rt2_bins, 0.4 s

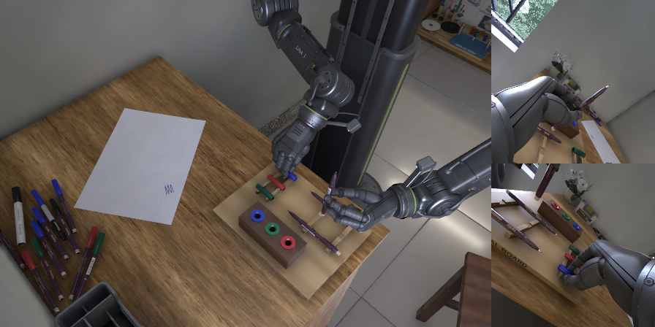R 326 106 30, 16 0 -99, 99 -1 16, 1, tips 13 30 104, 14 49 106, 5 37 60, -8 34 53, -17 33 48. L 374 240 129, 37 -93 1, -93 -37 0, 5, tips 12 -31 104, 19 -48 105, 5 -49 105, -9 -36 47, -18 -35 42. Base. Camera 788 415 763, -44 -42 -79, -71 71 2

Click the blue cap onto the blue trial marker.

0 128 128 147 117 121 145 255 128 128 128 128 128 128 128 128 126 128 128 127 128 128 126 128 128 128 128 128 128 255 128 128 128 128 128 128 128 128 128 128 128 128 128 128 128 128 128 128
